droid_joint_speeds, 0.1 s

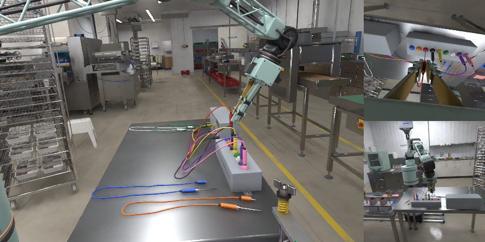R joints 66 72 46 12 90 21, 459 -808 195, 0 50 -87, -100 0 0, 12. Torso joints 341. Base. Camera -520 -578 473, 96 -1 -27, -3 -100 -6

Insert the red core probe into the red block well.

[0.01, 0.04, -0.02, 0.03, -0.01, -0.03, 1.00, 0.000, 0.000, 0.000, 0.00]
